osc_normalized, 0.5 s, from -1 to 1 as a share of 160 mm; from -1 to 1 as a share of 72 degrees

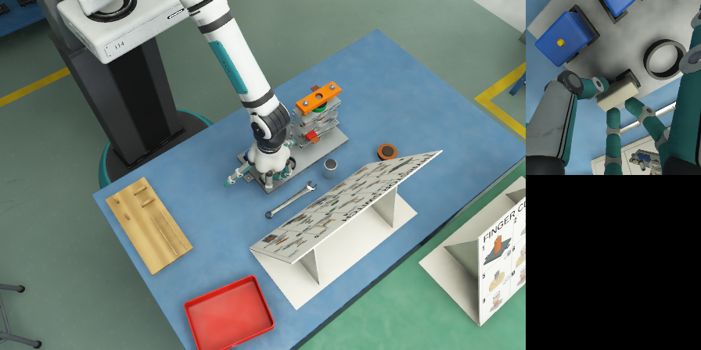R 633 56 41, -1 1 -100, 99 -10 -1, 30, tips 0 -23 147, 111 -36 131, 13 19 147, -13 18 146, -110 -36 132. Base. Camera 1035 -326 1025, -36 33 -87, 67 74 0

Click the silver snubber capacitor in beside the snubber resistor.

[-0.001, -0.002, 0.352, 0.000, 0.000, 0.000, 0.63, 0.000, 0.000, 0.000, 0.005, -0.001, -0.009, 0.000, 0.000, 0.000, 0.000, 0.000, 0.000, 0.000, 0.000, 0.000, 0.000, 0.000, 0.000]
